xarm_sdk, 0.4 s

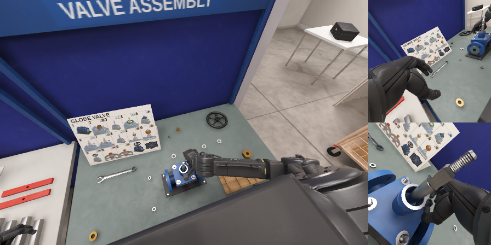R 355 -122 135, 0 0 -100, 99 17 0, 13, tips 14 21 90, 14 57 92, 5 37 62, -8 33 54, -18 32 49. L 225 444 260, 0 -40 -92, -93 34 -14, 47, tips 13 -10 104, 20 -69 105, 5 -69 105, -8 -34 55, -18 -33 50. Base. Head -18 53. Camera 121 -22 803, 57 -19 -80, -31 -95 0
right.set_servo_cartesian([355.1, -121.9, 134.9, -179.8, 0.1, 99.8])
right.set_gripper_position(133)
right.move_thumb(13.8, 21.5, 90.5)
right.move_index(14.2, 56.7, 91.7)
right.move_middle(5.0, 36.7, 61.8)
right.move_ring(-8.3, 33.1, 53.8)
right.move_little(-17.9, 32.3, 49.1)
left.set_servo_cartesian([224.6, 444.1, 259.6, -171.0, -22.0, -113.4])
left.set_gripper_position(491)
left.move_thumb(12.6, -9.6, 104.4)
left.move_index(19.6, -68.9, 105.4)
left.move_middle(5.4, -68.6, 105.5)
left.move_ring(-8.0, -34.0, 55.2)
left.move_little(-18.2, -32.8, 49.7)
base.move(0.0, 0.0, 0.0)
head.move(-18.2, 52.9)

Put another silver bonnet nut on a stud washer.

right.set_servo_cartesian([355.2, -121.7, 192.4, -179.9, 0.1, 99.9])
right.set_gripper_position(135)
right.move_thumb(13.9, 21.1, 90.5)
right.move_index(14.3, 56.2, 91.6)
right.move_middle(4.9, 36.8, 61.7)
right.move_ring(-8.3, 34.1, 55.5)
right.move_little(-18.1, 32.3, 50.4)
left.set_gripper_position(488)
left.move_thumb(12.5, -8.9, 104.1)
left.move_index(19.6, -68.7, 105.4)
left.move_middle(5.4, -68.4, 105.5)
left.move_ring(-8.0, -33.9, 55.6)
left.move_little(-17.4, -32.4, 50.1)
base.move(-0.1, 0.0, 0.0)
